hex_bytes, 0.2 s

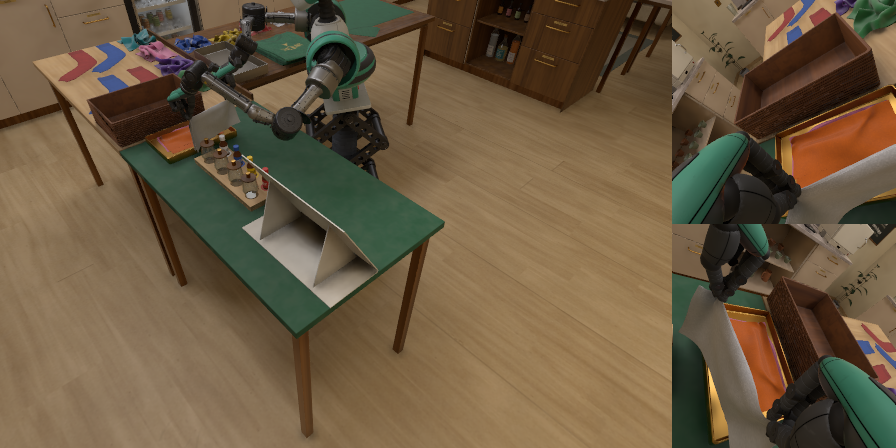R -416 806 1559, 1 100 0, -100 1 0, 0, tips 18 34 123, 24 45 124, 5 38 120, -10 43 56, -22 42 51. L -523 805 1402, 0 100 0, 87 0 -49, 0, tips 16 -44 123, 24 -47 125, 6 -42 123, -10 -43 56, -22 -42 51. Base. Camera 1792, 1 69 72, 100 -2 0

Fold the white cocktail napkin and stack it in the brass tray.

9757B08138027FF8E4FFF8008008008008008008028118068008008008008008007177FD80B7FB80A8E1FFF800800800800800800800800800800800800800800800800800800
